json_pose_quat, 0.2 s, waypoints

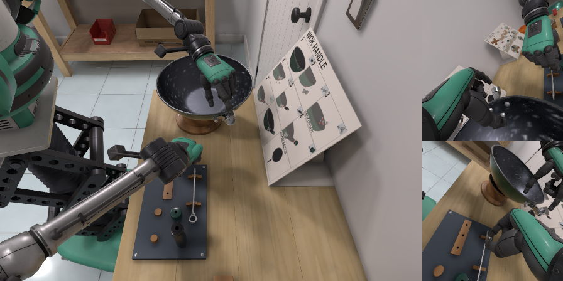R 361 -252 101, -1 0 -100, 45 89 0, 0, tips 15 36 124, 16 56 125, 7 45 63, -10 43 56, -22 42 51. L 505 -138 176, 10 -39 -91, -27 87 -41, 56, tips 15 2 124, 15 -95 125, 6 -43 74, -10 -41 66, -22 -39 59. Base. Camera 341 -603 646, 17 60 -78, 96 -29 -1
{"right": {"position": [0.361, -0.252, 0.101], "rotation": [0.005, -0.232, -0.973, -0.001], "gripper": 0.000, "thumb": [0.015, 0.036, 0.124], "index": [0.016, 0.056, 0.125], "middle": [0.007, 0.045, 0.063], "ring": [-0.010, 0.043, 0.056], "little": [-0.022, 0.042, 0.051]}, "left": {"position": [0.505, -0.138, 0.176], "rotation": [0.022, -0.144, 0.967, -0.207], "gripper": 0.056, "thumb": [0.015, 0.002, 0.124], "index": [0.015, -0.095, 0.125], "middle": [0.006, -0.043, 0.074], "ring": [-0.010, -0.041, 0.066], "little": [-0.022, -0.039, 0.059]}, "base": [0.000, 0.000, 0.000]}

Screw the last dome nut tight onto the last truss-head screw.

{"right": {"position": [0.370, -0.243, 0.106], "rotation": [0.050, -0.299, -0.953, -0.002], "thumb": [0.016, 0.047, 0.120], "index": [0.018, 0.045, 0.122], "middle": [0.007, 0.045, 0.062], "ring": [-0.010, 0.044, 0.055], "little": [-0.021, 0.042, 0.051]}, "left": {"position": [0.505, -0.137, 0.175], "rotation": [0.022, -0.131, 0.968, -0.211], "gripper": 0.055, "thumb": [0.015, 0.001, 0.124]}}
